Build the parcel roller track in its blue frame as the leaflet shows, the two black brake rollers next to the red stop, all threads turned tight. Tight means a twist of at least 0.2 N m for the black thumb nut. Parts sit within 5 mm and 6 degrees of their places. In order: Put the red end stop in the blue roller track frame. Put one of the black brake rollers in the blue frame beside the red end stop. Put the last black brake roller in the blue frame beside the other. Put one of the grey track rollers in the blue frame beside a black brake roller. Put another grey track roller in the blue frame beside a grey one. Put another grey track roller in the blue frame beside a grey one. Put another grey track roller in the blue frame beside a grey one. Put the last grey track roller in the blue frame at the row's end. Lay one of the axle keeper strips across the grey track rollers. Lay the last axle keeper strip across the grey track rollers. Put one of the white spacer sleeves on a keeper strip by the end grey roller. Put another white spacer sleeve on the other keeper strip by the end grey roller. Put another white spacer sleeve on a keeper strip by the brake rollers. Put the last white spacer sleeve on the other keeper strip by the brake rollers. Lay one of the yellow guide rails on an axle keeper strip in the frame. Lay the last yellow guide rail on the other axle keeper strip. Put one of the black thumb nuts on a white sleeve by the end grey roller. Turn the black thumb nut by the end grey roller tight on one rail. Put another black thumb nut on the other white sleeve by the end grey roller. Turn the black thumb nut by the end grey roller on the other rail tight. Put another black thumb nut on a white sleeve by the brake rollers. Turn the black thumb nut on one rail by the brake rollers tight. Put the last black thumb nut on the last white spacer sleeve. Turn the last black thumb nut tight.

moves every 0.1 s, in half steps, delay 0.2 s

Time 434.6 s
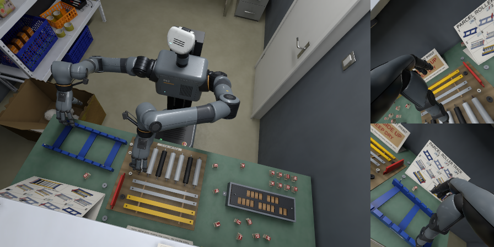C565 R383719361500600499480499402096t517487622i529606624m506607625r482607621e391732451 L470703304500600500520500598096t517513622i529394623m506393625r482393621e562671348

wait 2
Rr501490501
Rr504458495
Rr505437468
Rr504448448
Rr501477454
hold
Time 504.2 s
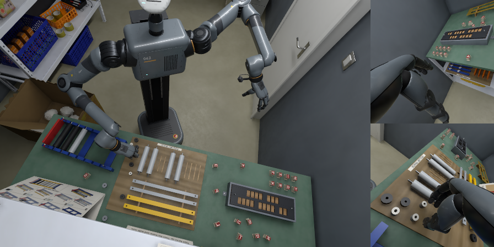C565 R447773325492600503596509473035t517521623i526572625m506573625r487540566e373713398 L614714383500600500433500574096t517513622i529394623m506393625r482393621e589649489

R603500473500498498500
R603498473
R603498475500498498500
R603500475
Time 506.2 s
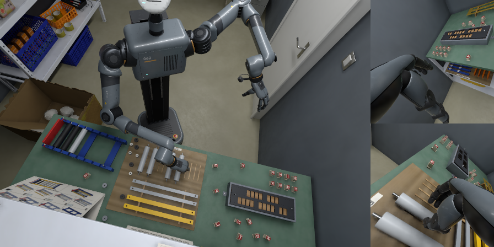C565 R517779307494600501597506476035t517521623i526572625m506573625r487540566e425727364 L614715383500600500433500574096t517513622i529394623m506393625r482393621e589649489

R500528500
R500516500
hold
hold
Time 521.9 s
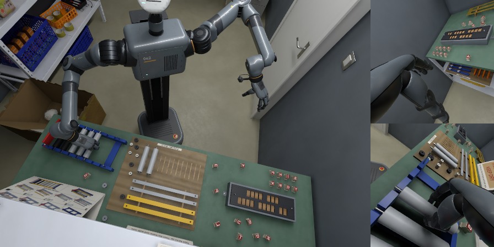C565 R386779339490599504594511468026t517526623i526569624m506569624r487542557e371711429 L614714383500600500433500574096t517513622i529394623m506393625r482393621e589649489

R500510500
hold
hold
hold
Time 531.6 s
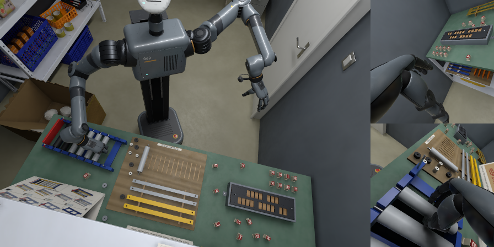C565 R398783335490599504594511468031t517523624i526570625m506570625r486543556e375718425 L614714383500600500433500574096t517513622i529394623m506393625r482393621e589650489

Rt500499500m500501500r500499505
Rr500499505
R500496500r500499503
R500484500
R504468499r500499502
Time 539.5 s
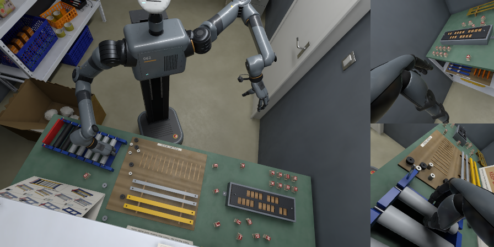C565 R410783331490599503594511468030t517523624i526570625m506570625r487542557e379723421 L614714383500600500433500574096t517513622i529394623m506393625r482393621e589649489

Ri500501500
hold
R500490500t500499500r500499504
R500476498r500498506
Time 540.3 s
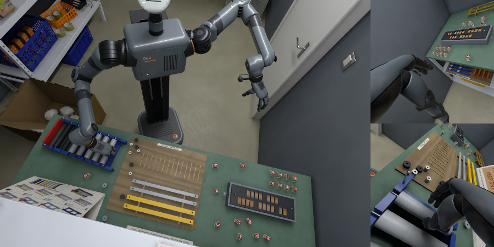C565 R412777329490599504593511464034t517521624i526572625m506572625r487540564e379723421 L614714383500600500433500574096t517513622i529394623m506393625r482393621e589649489

R576496455497536497500
R577500455497538497500
R576500455497538497500
R576500455497536497500
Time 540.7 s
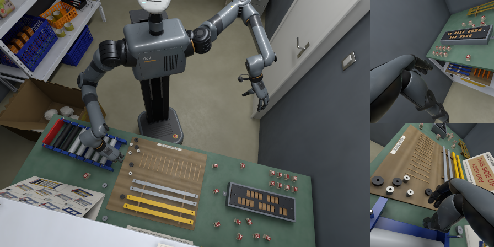C565 R427774320493600505582508443034t517521624i526572625m506572625r487540566e384728416 L614714383500600500433500574096t517513622i529394623m506393625r482393621e589649489

R576500455495536497500
R577498455495536497500
R577498455496536499500
R576500455496538499500
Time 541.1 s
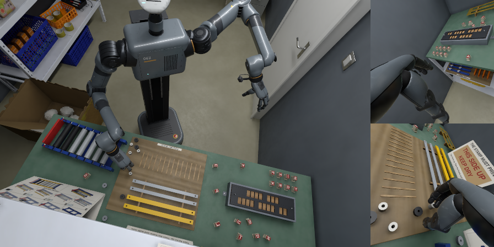C565 R443774310497600504563505422034t517521624i526572625m506572625r487540566e395736410 L614714383500600500433500574096t517513622i529394623m506393625r482393621e589649489

R576502457496538499500
R576502457494536499500
R576500455494536499500
R578500456496536499500e570504458
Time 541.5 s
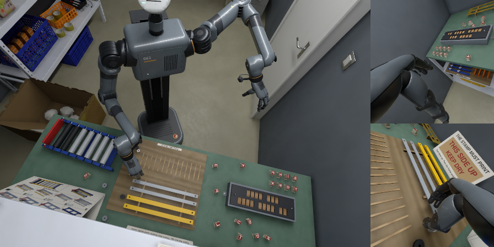C565 R459774301500600502539502408034t517521624i526572625m506572625r487540566e410742402 L614714383500600500433500574096t517513622i529394623m506393625r482393621e589649489

R578502456496536501500e544492442
R576502455496538501500e535484434
R574502455496538501500e536478429
R576502457494536499500e542470426
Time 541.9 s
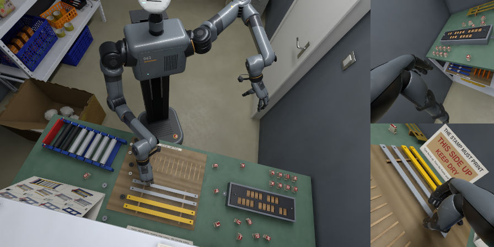C565 R476774291500600499513499401034t517521624i526572625m506572625r487540566e424742392 L614715383500600500433500574096t517513622i529394623m506393625r482393621e589649489

R572506458494536499500e549466431
R569516461496534501500e556462433
R552526469496526501500e543466446
R527532483e517476467
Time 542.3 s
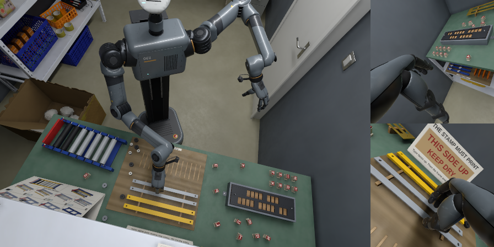C565 R492775281499600496485496401034t517521624i526572625m506572625r487540566e434736377 L614714383500600500433501574096t517513622i529394623m506393625r482393621e589649489

R507528496500504498500e500488484
hold
hold
hold
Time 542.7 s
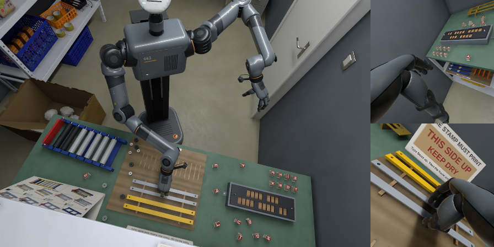C565 R497781278498600495476495403034t517521624i526572625m506572625r487540566e439731368 L614715383500600500433500574096t517513622i529394623m506393625r482393621e589649489

R500502500
R500506498t500506500i500495500m500495500
R498512499
R496514499t500506500i500495500m500494500
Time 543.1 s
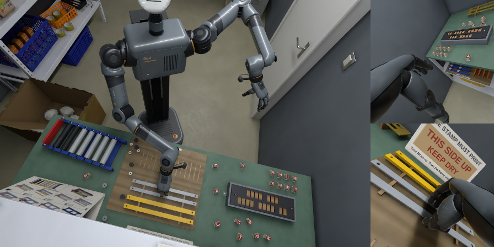C565 R497781278499600495476495403034t517521624i526572625m506572625r487540566e439731368 L614715383500600500433500574096t517513622i529394623m506393625r482393621e589649489

R496516499t500503499i500499500m500498499
R498520499498502500500t501508498i500497499m500496498r500500499
R500524500t500502500i500499500m500498500r500501500e499498496
R500520502t501506499i500496500m500497500r500500499e492496494
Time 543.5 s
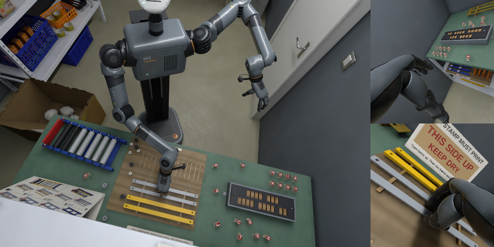C565 R496784277499600495476495403022t517528623i525567625m506566624r487540566e439731368 L614714383500600500433500574096t517513622i529394623m506393625r482393621e589649489

R499512504t501509498i500495499m500495499r500500497e490496494
R499506506t500496500i500501500m500501500r500500501e491498498
R500506508t499494501m500502500
R500506508t499493501
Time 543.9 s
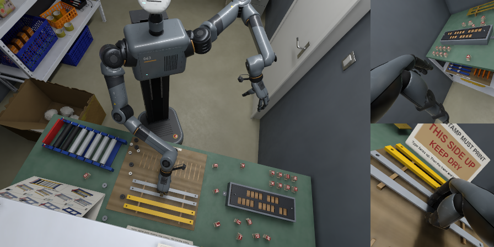C565 R497788278498600494476494403014t517533623i525564624m506564624r487540564e438730367 L614714383500600500433500574096t517513622i529394623m506393625r482393621e589649489

Rt500497501m500501501
Rt500500501
Rt500501500i500499500
Rm500499500
Rt500507499i500501500m500493499
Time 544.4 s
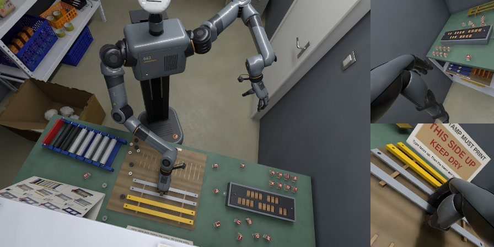C565 R497788279498600494476494403023t517527624i525567625m506567625r487540567e438730368 L614714383500600500433500574096t517513622i529394623m506393625r482393621e589649489

Rt500505500
Rt500505500m500499499
Rt501500500i500499500m500499499
Rt501504498i500497499m500496498r500500499
Rt501508497i500495499m500493498r500500497
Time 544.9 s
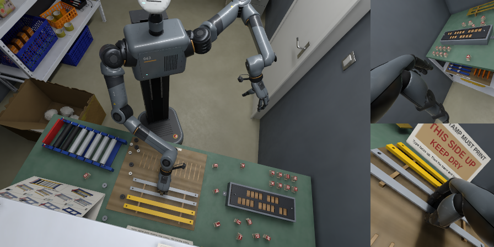C565 R497788279498600494476494403017t516532624i525567625m506564625r487540567e438730368 L614714383500600500433500574096t517513622i529394623m506393625r482393621e589649489

Rt501510497i500495499m500493498
Rr500500497
R500490500r500500497
R500476500t501510497m500493497r500500497
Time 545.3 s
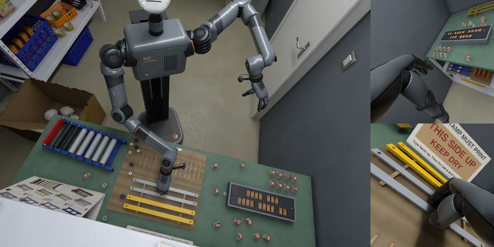C565 R497789279498600494476494403014t517533623i525564624m506563625r487540564e438730368 L614715383500600500433500574096t517513622i529394623m506393625r482393621e589650489

R498450500i500497499r500500497
R490424502
R475408508i500496499m500494498r500501497
R456408515
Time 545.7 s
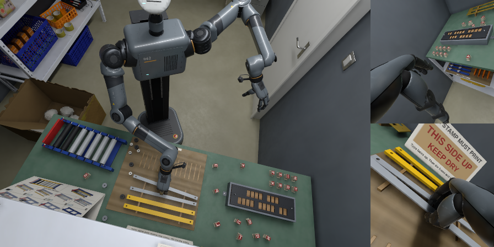C565 R496782279498600494475494403014t517533623i525564624m506562624r487541560e436730368 L614715383500600500433500574096t517513622i529394623m506393625r482393621e589650489

R435422522502502500500e439504511
R416444526t500510497r500501498
R404468529500502502500
R398484531500502502500
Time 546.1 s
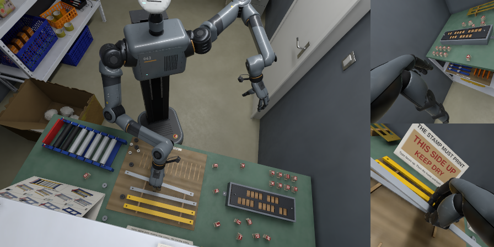C565 R486764283499600494475494403014t517533623i525564624m506562625r487542558e427731369 L614715383500600500433500574096t517513622i529394623m506393625r482393621e589649489

R397494533
R397498535500502502500
R397500535e422494554
R397500533502502501500e425486555
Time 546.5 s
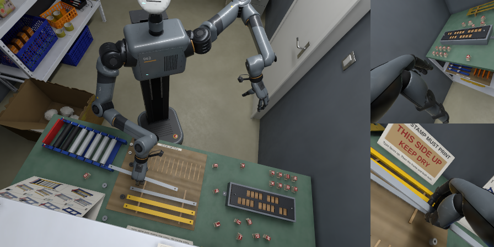C565 R464761290498600494474494404014t517533623i525564624m506562625r486542556e410733378 L614715383500600500433500574096t517513622i529394623m506393625r482393621e589649489

R399498533502504501500e430484558
R399498533
R399500533
R399498533500502500500
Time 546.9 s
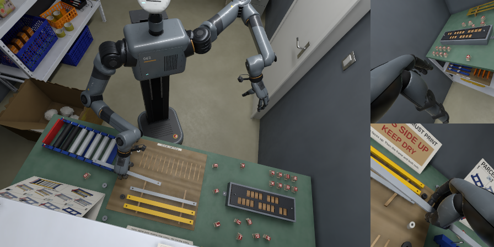C565 R442761297497600495472494404014t517533623i525564624m506562625r486542556e394731391 L614715383500600500433500574096t517513622i529394623m506393625r482393621e589649489

R397498535500504502500
R397498533
R399500533500502502500e457462568
R399498533500502500500e461458567
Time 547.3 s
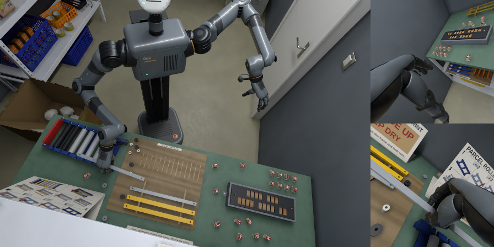C565 R420761304497600495471494405013t517533623i525564624m506562625r486542556e382726406 L614714383500600500433500574096t517513622i529394623m506393625r482393621e589649489

R399498533500504502500e467460568
R397498535
R399498535t500509498r500501500
R397498533500502502500
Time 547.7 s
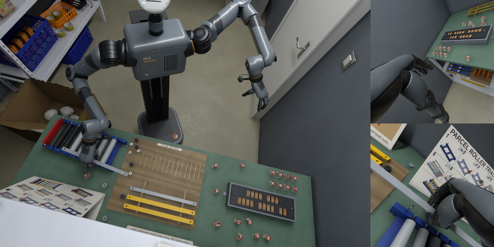C565 R398761311496600495469494405013t517533623i525564624m506562625r486542556e374717420 L614714383500600500433500574096t517513622i529394623m506393625r482393621e589649489

R401500532500504502500
R405500531
R424504525
R454514515
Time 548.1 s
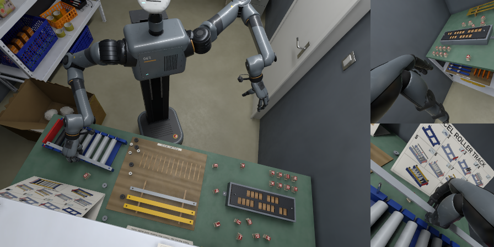C565 R376761319495600496468494405014t517533623i525564624m506562625r486543556e371710433 L614714383500600500433500574096t517513622i529394623m506393625r482393621e589649489

R481516507
R495510503
hold
hold
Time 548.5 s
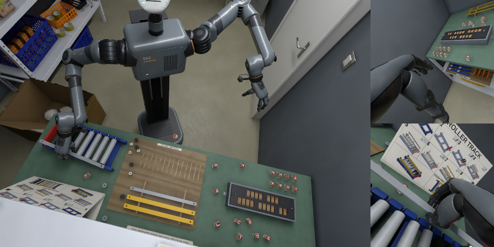C565 R367764322495600496468494405014t517533623i525564624m506562625r486543556e371707437 L614714383500600500433500574096t517513622i529394623m506393625r482393621e589649489

hold
R500500500
R500502500500496500500
R500504502500494502500
